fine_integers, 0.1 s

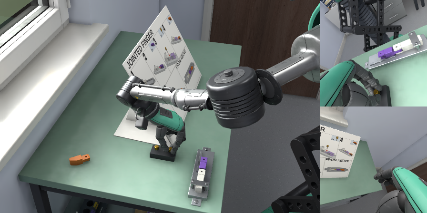R 357 73 400, 0 0 -100, 100 0 0, 96, tips 15 -12 123, 21 106 124, 4 106 125, -13 107 122, -28 104 102. L 306 472 36, 0 0 -100, 48 88 -1, 2, tips 14 -37 124, 25 -54 126, 6 -54 125, -10 -40 63, -21 -40 57. Base. Camera -305 963 779, 64 -47 -61, -58 -81 2
35680,7302,40001,22188,22209,-36,9600,1493,-1202,12307,2112,10563,12425,394,10632,12533,-1255,10667,12163,-2816,10435,10223,30568,47186,3563,-7710,-30425,84,244,1426,-3667,12415,2472,-5385,12629,625,-5437,12487,-983,-4022,6254,-2084,-3981,5652,0,0,0

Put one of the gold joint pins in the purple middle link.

35680,7295,40000,22187,22210,-34,9600,1492,-1200,12307,2113,10562,12425,393,10631,12533,-1256,10666,12164,-2816,10434,10224,30579,47196,4530,-7712,-30428,87,9,1584,-4630,12090,2310,-4748,12361,604,-5129,12337,-983,-4009,6004,-2086,-3972,5515,-1,1,1
